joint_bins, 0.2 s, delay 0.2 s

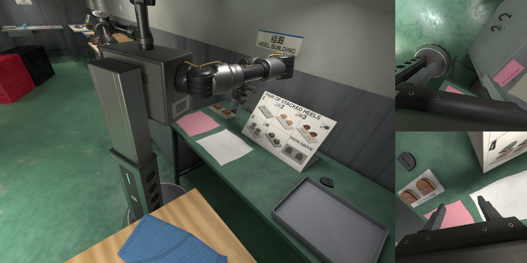R joints 96 38 -107 104 -69 4 13, 518 -244 150, 1 14 -99, -60 -79 -11, 75. L joints 132 61 -133 133 -73 10 66, 379 397 240, 0 0 -100, 100 -1 0, 110. Torso joints 779. Base. Camera -503 -624 723, 68 44 -59, 56 -83 3

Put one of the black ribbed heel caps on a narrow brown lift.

136 174 135 160 124 129 150 174 128 128 128 128 128 128 127 255 128 128 128 128
